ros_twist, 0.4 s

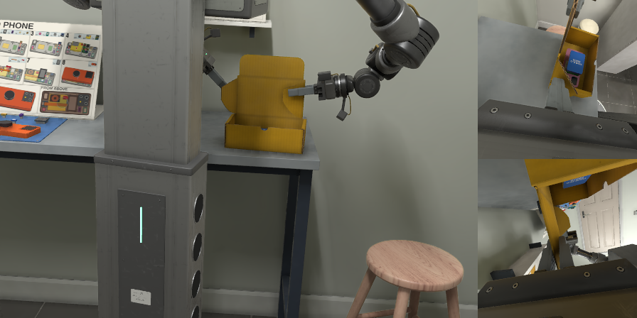R 442 -200 152, -10 97 -20, -99 -11 -1, 8. L 414 -8 151, 13 -70 -70, -98 -18 0, 0. Base. Camera -1236 -452 495, 92 22 -31, 25 -97 5

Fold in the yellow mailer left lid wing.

right_twist: {linear: {x: -0.019, y: -0.001, z: -0.002}, angular: {x: 0.03, y: -0.24, z: 0.00}}
right_gripper: {position: 0.000}
left_twist: {linear: {x: -0.041, y: -0.062, z: -0.011}, angular: {x: 0.01, y: 0.01, z: -0.19}}
left_gripper: {position: 0.000}
cmd_vel: {linear: {x: 0.000, y: 0.000}, angular: {z: 0.000}}
